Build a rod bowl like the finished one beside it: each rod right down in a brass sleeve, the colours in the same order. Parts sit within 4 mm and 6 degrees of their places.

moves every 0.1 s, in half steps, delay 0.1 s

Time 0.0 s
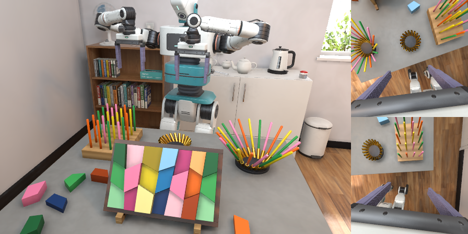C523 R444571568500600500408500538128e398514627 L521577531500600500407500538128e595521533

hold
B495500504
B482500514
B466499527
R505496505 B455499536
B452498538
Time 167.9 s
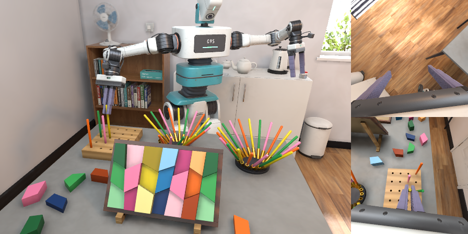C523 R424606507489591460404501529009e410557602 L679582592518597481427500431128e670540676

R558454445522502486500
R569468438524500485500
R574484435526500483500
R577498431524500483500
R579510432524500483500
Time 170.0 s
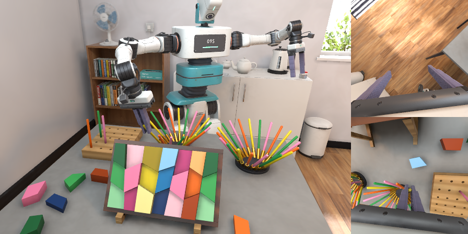C523 R474616472524596516408518534009e446540534 L679582592518597481427500431128e670540676

R509520514e488502509
R511522517
R512528521
R510526519
R509518514500500498500
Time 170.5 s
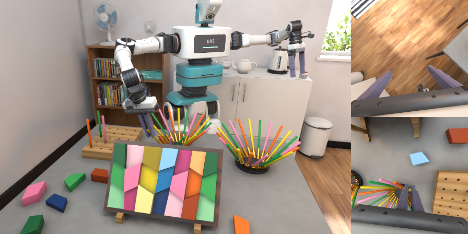C523 R477622477524596516408518534009e442541537 L679582592518597481427500431128e670540676

R505510507
hold
hold
R502502500500500500519
hold
hold
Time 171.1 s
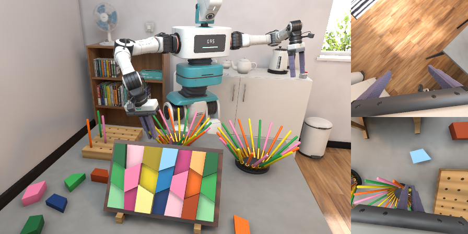C523 R478624478525595516408518534009e441542537 L679582592518597481427500431128e670540676

hold
R500500500
hold
R499488504
R497468514500500502500
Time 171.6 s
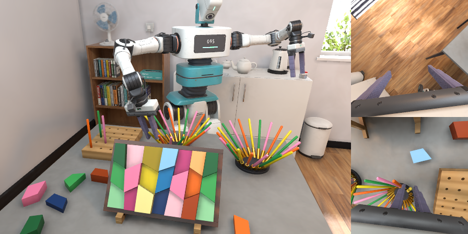C523 R478624478525595516408518534028e441542537 L679582591518597481427500431128e670540676

R483448523495500505500
R460438532488500508500
R438438537483500511500
R426444538481500512500
R422450536481500512500
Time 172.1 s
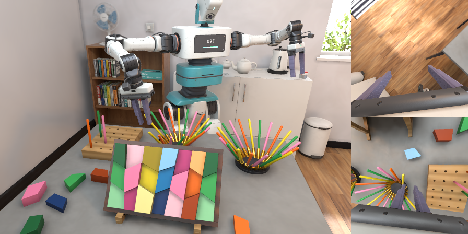C523 R466608487518598504407515533028e425538553 L679582592518597481427500431128e670540676

R418456537480500514500
R415460538480500516500
R413466538480500516500
R412472537478500516500
R410476537478500516500e476544587
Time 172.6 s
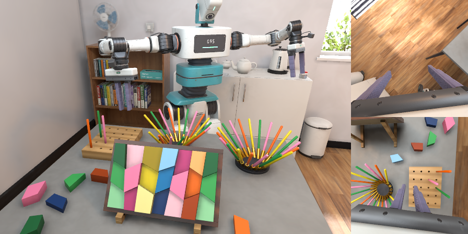C523 R443598497504599483405509530028e413545576 L679582592518597481427500431128e670540676

R407482538480500514500e482542590
R407492538480498514500e490542590
R407506538480500514500
R412518535480500514500
R427530531485500513500
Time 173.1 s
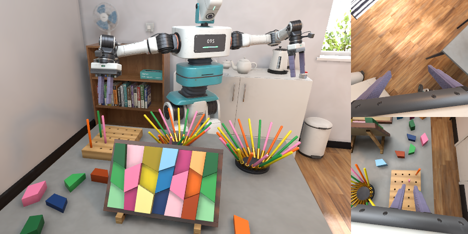C523 R418597507492593464404502529028e410556602 L679582592518597481427500431128e670540676

R457536517490500508500
R482530506495500505500e506518530
R495516503e503512513
R500504500
hold
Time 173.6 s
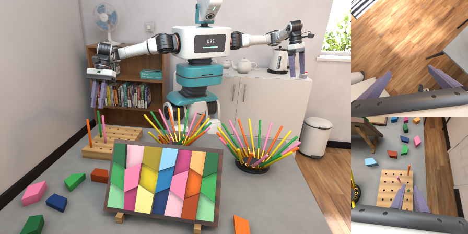C523 R412603509488591459404500529028e412559609 L679582592518597481427500431128e670540676

hold
R500540500
R500574500e503508513
R500572502e505516513
R500548500
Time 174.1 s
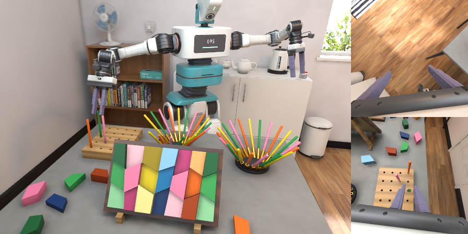C523 R412615509488591460404500529028e412561611 L679582592518597481427500431128e670540676

R500522500
R500506500
R500500500
R500500500500500500472
hold
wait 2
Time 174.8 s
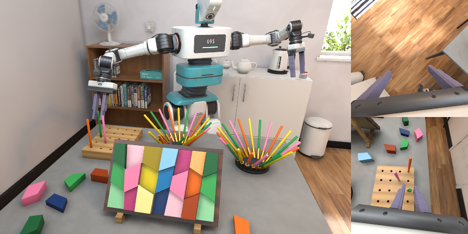C523 R412618509488591460404500529020e412561611 L679582592518597481427500431128e670540676

hold
hold
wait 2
R500486500
R500470500
R500450500
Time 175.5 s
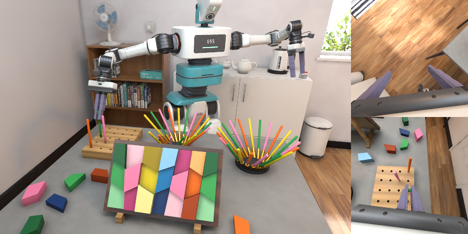C523 R412616509488591459404500529008e412560611 L679582592518597481427500431128e670540676

R502436498500500498500e497494487
R520432486506500493500e493488459
R540438470511500486500e491480432
R561454456517500481500
R575468449519500478500
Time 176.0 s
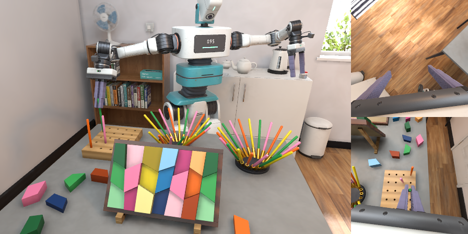C523 R418599505495593464404505529008e410555598 L679582591518597481427500431128e670539676

R582484447520500474500
R584498445520500474500
R584510445520500474500
R584520447520500474500
R583528451518502473500
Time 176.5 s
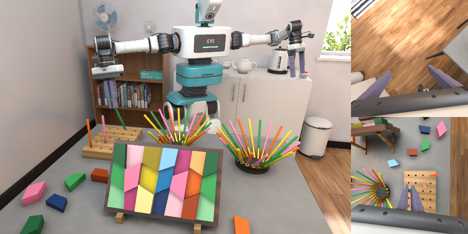C523 R440598491517597484408522531008e414543571 L679582592518597481427500431128e670540676

R582536455518502475500
R580546463516500477500
R575552470513500480500
R555546482509500486500
R536536494506500491500
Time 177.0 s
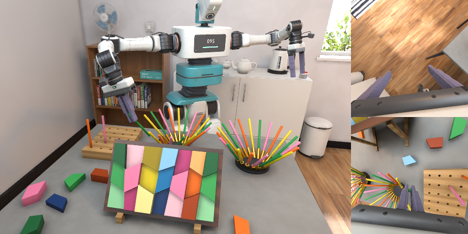C523 R462609480537593500414535537008e425539553 L679582591518597481427500431128e670540676

R516520502
R504506501500500498500
hold
hold
R510514509
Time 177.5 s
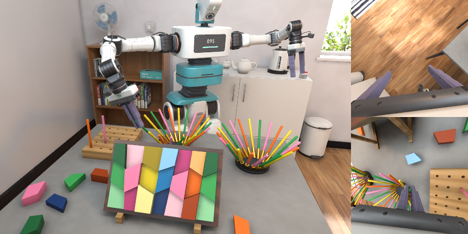C523 R465613480540592502415537537008e425539552 L679582592518597481427500431128e670540676

R519528517
R517528516
R514520511
R516522512
R519526515
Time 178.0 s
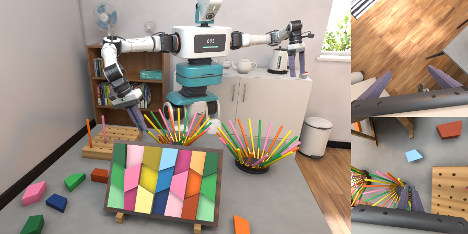C523 R469619483540592502415536537008e424541554 L679582592518597481427500431128e670540676

R517524514
R514520511
hold
hold
hold
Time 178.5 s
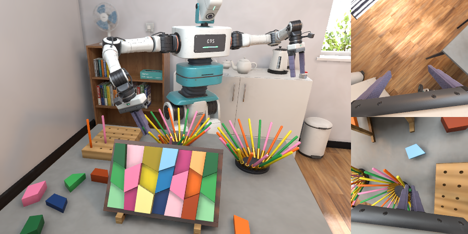C523 R472624486540592502415536537008e424541554 L679582592518597481427500431128e670540676

R502500500500500500519
hold
hold
hold
hold
hold
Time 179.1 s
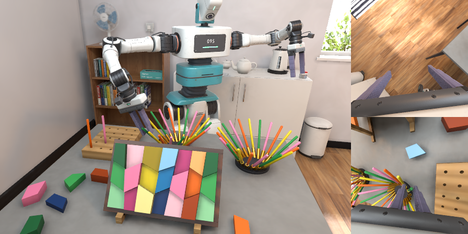C523 R472624486540592502415536537027e424541554 L679582592518597481427500431128e670540676

R494490501498500502500
R484470498494500507500
R467448501491500512500
R450432505485500519500
R434428510481500522500
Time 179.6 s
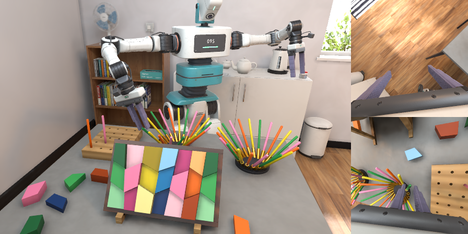C523 R465614487531595495412531535027e420541561 L679582591518597481427500431128e670540676

R423432513480500524500
R416440516480500526500e477520558
R414448515479500528500e478526559
R410456517480500526500e480528559
R405466520480500526500e484530560
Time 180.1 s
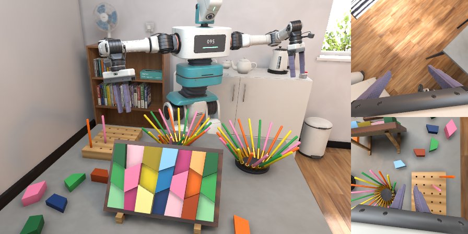C523 R443598490508596475406516530027e412546577 L679582592518597481427500431128e670540676

R401488521482500527500e488534563
R403512519482500525500
R425530514485500521500
R457538509488500516500
R483532502494500509500
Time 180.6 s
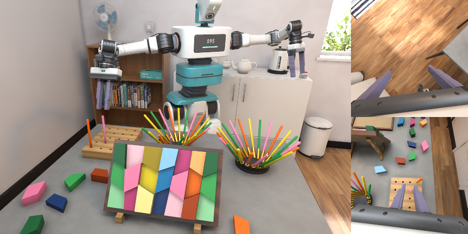C523 R422601495489591460404501529027e410553593 L679582592518597481427500431128e670540676

hold
hold
hold
R500540500
R500576500e501508506
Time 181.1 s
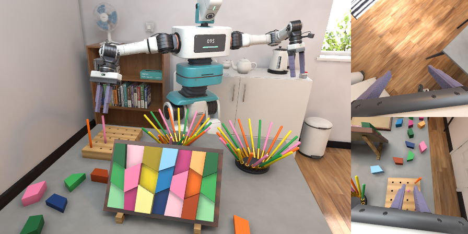C523 R421606495488591459404500529027e410553594 L679582592518597481427500431128e670540676

R500574502
R500546500
R500522500
hold
hold
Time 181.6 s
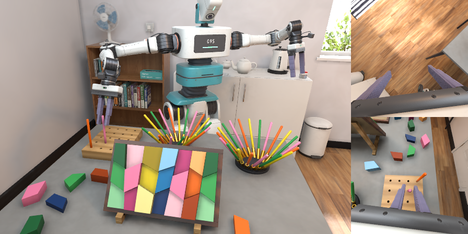C523 R421618495488591459404500529027e410554595 L679582592518597481427500431128e670540676

R500500502500500500472
hold
R500500500
hold
hold
hold
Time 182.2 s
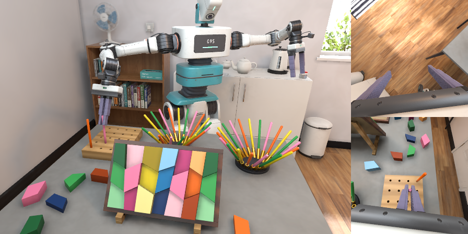C523 R421618495488591459404500529008e410554595 L679582592518597481427500431128e670540676

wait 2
R500486500
R500470500
R500450500
R504434499500500498500e501504494
R519428496505500489500
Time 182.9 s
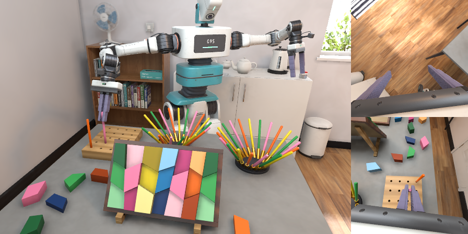C523 R421610495488591460404500529008e410554594 L679582592518597481427500431128e670540676

R536432494509500477500
R553450492513500470500
R565470492512500466500
R570492491512500466500
R569508493512500466500
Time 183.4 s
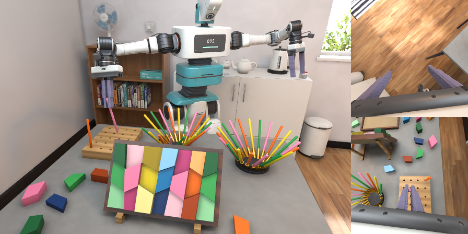C523 R434596493511594468407521530008e411550585 L679582591518597481427500431128e670540676

R569522493514500466500e506500475
R571534496514500466500
R575548496512500466500
R574560500511500468500
R555554502508500475500
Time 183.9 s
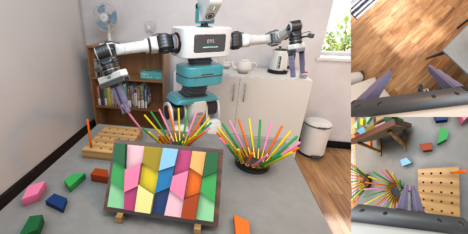C523 R454605492540590480417544534008e412548579 L679582592518597481427500431128e670540676

R534542502504500484500
R516524504
hold
R500500500500500500500
hold
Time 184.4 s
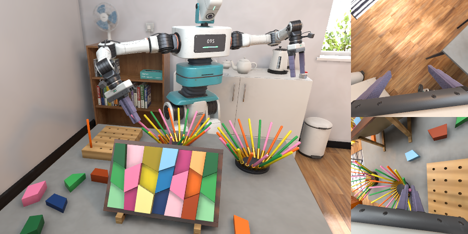C523 R460612493549586482422551535008e413548578 L679582592518597481427500431128e670540676

R502504500
R511516505
R523526509
R523526509
R517520508
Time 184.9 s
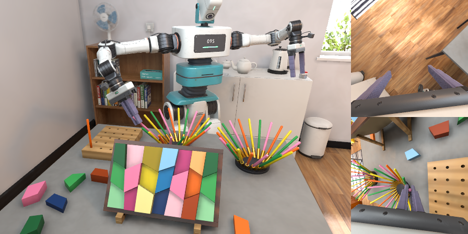C523 R463616494548586483422551535008e413548578 L679582592518597481427500431128e670540676

R517522508
R521526509
R521524507
R517520506
R509510504
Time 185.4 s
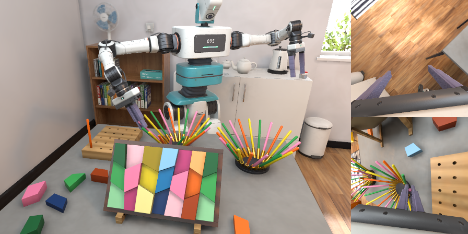C523 R468623496548586483422551535008e413547577 L679582592518597481427500431128e670540676

hold
hold
R502500500500500500519
hold
hold
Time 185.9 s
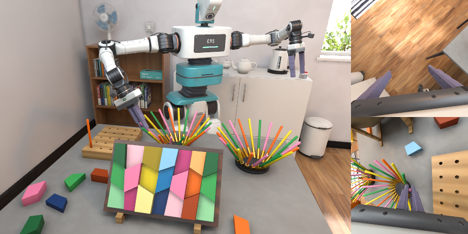C523 R469623496548586482422551535008e413547577 L679582592518597481427500431128e670540676

hold
hold
hold
R491490496500502502500
R474472490498504508500
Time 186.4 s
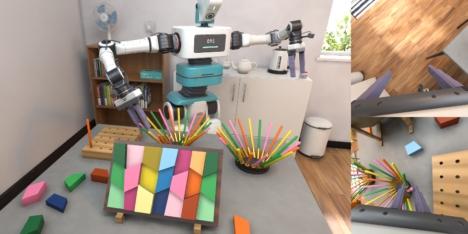C523 R468623496548586482422551536027e413547577 L679582592518597481427500431128e670540676

R454452485496506516500
R432438484495508523500
R416434483494510527500
R407436483493512531500e498506510
R403440484492512533500e499506506
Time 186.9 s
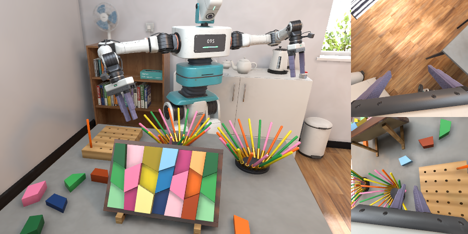C523 R449607491527593474415535540027e412548581 L679582592518597481428500431128e670540676

R397446483492512535500e500500502
R393456482492512535500e500498500
R389466481492514535500
R387484483492512533500
R387506483493510531500
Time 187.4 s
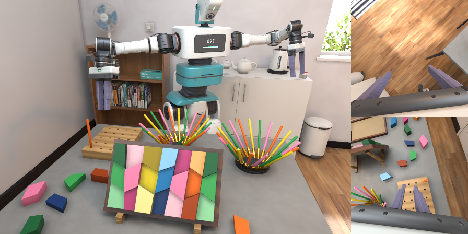C523 R420596487494594466413511548027e411548582 L679582592518597481427500431128e670540676

R409526487494510527500
R446538494496506520500
R478534497498504510500e500504502
R494516499499502504500e500506500
Re500502498
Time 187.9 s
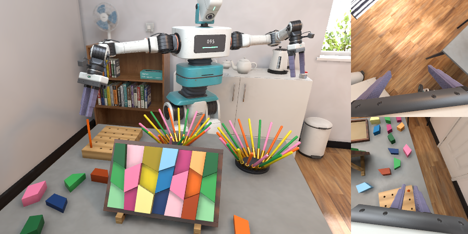C523 R407603485478591464415500553027e411548583 L679582592518597481428500431128e670540675

hold
hold
R500540500
R500576500
R500574500
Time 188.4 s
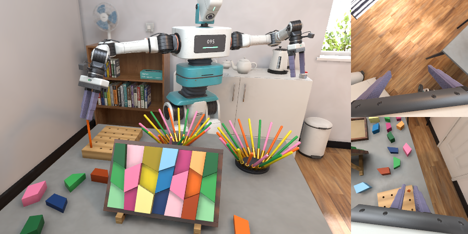C523 R407611485478591464415500553027e411547583 L679582592518597481427500431128e670540675

R500548500e501504496
R500522500
hold
hold
R502500500500500500472
hold
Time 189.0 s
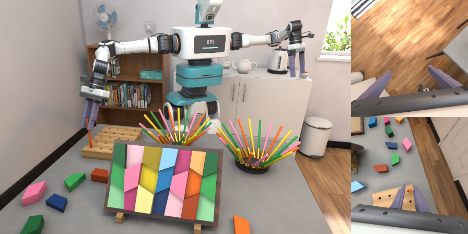C523 R407618485478591464415500553027e411548583 L679582592518597481427500431128e670540675

R500500500
hold
hold
hold
hold
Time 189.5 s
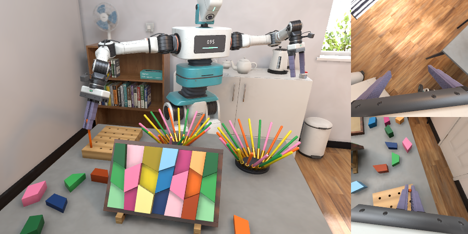C523 R407618485478591464415500553008e411548583 L679582592518597481427500431128e670540675

hold
R500486500
R500470500
R500450500
R503434503500500498500
R528426512501500488500
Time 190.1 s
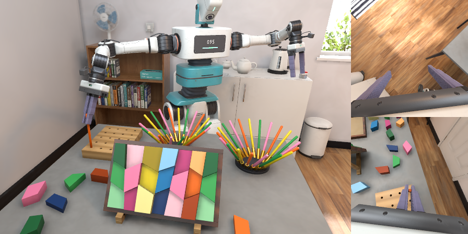C523 R407607485479591464415501552008e411548584 L679582592518597481427500431128e670540675

R556430525501500478500e499514512
R576450534503500468500e499516514
R590474539503500462500e499518522
R593496542503500462500e498518526
R595510540503500462500e499522531
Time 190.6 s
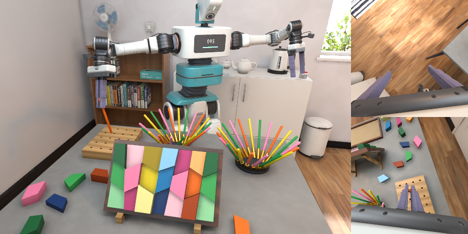C523 R427596494505593465419524553008e410552589 L679582591518597481427500431128e670540676

R595528540503500460500
R598538537503500460500
R596552538502500464500e502524537
R591556533501500467500e505530534
R570552524501498476500
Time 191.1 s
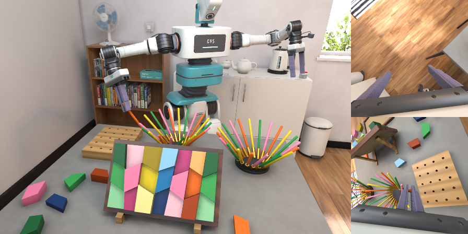C523 R453607504536587467431549554008e411558599 L679582592518597481428500431128e670540676

R546540515502498484500
R521524507
R506508501
R500502500500500500500
hold
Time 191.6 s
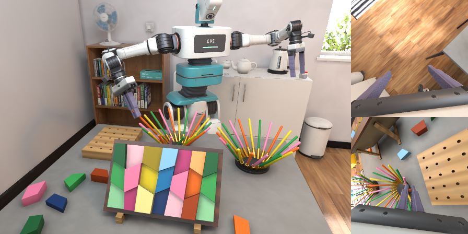C523 R459613506542585467434553553008e411560600 L679582592518597481427500431128e670540676

R502502500
R512514501
R522526501
R522526501
R518520502
R518522502e500506498
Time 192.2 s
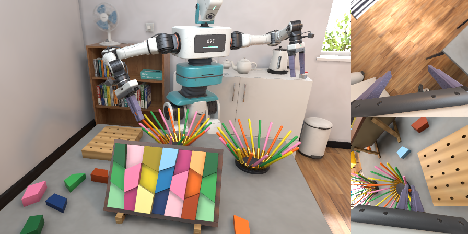C523 R463617506542585467434553553008e411559599 L679582592518597481427500431128e670540676

R522528501
R522526501
R516518502
R508510502
hold
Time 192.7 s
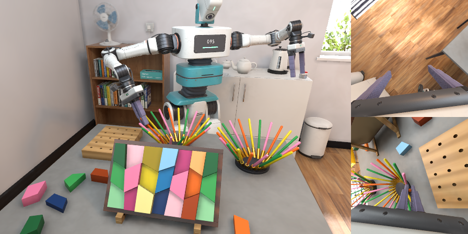C523 R468623506542585467434553553008e411559597 L679582592518597481427500431128e670540675

R502502500
hold
R502502500500500500519
hold
hold
hold
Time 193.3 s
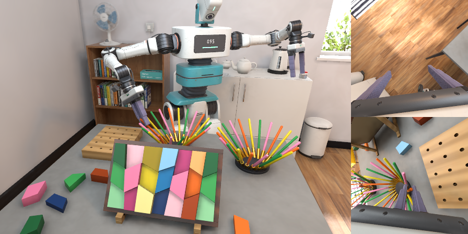C523 R468624507542585467434553553027e411559597 L679582592518597481427500431128e670540676

R496496499
R484482498
R470466497
R455446498e502510517
R447432498
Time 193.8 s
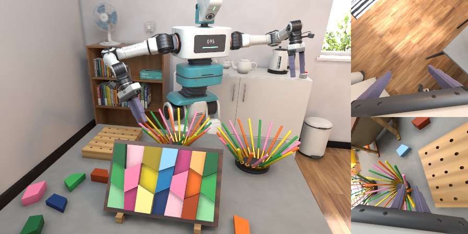C523 R462616506542585467434553553027e411560600 L679582591518597481427500431128e670540676

R449422501
R459416507
R478412517e500498502
R496416526e501506504
R524432540
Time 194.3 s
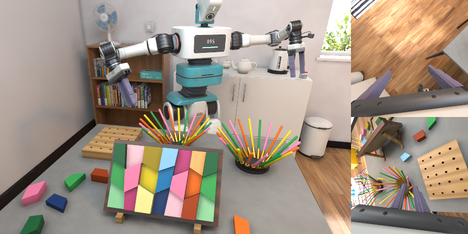C523 R454594510542585467434553553027e411560602 L679582592518597481428500431128e670540676

R542456549
R540492540
R526516522500500498500
R512518509
hold
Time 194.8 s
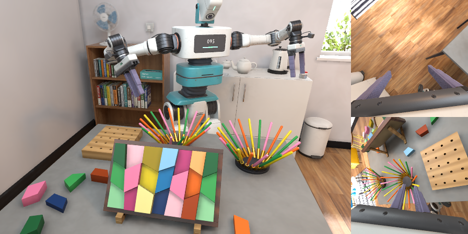C523 R461591518542585467435553554027e412561607 L679582592518597481427500431128e670540676

R502502500
hold
hold
hold
hold
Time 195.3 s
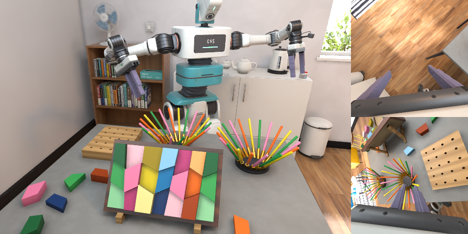C523 R462591518542584467435554553027e412561607 L679582592518597481427500431128e670540676

hold
hold
hold
hold
hold
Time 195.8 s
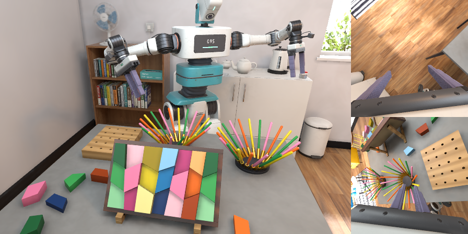C523 R462591518542584467435554553027e412561607 L679582592518597481427500431128e670540676

done
